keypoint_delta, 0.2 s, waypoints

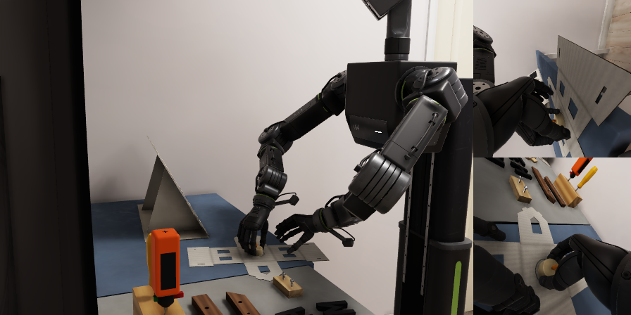R 61 470 1232, 0 100 0, -58 0 -82, 32, tips 13 15 105, 18 59 105, 4 60 105, -10 53 102, -23 55 92. L 142 457 1235, -76 64 -11, 18 5 -98, 70, tips 13 1 104, 18 -81 105, 3 -81 105, -10 -81 102, -23 -81 89. Base. Camera 487, 0 17 99, 100 -1 0

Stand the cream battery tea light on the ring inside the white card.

R500500500502499504497499496t500498500i500501500m500502500r500503500l500503500 L499500500502500496500499504t500500500i500500500m500500500r500500500l499500500 B500500500
